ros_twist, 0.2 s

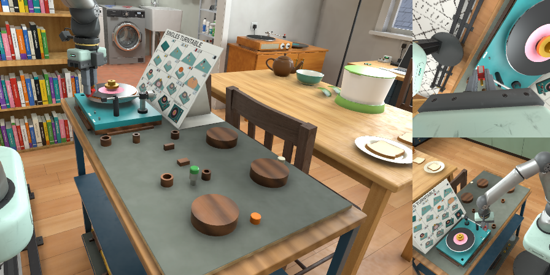R 348 317 943, -3 -4 -100, 81 58 -4, 15. Base. Camera 155 -609 1249, 51 74 -44, 85 -53 8

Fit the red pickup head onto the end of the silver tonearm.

twist: {linear: {x: -0.006, y: -0.005, z: 0.003}, angular: {x: 0.71, y: 0.69, z: 1.00}}
gripper: {position: 0.000}
cmd_vel: {linear: {x: 0.000, y: 0.000}, angular: {z: 0.00}}
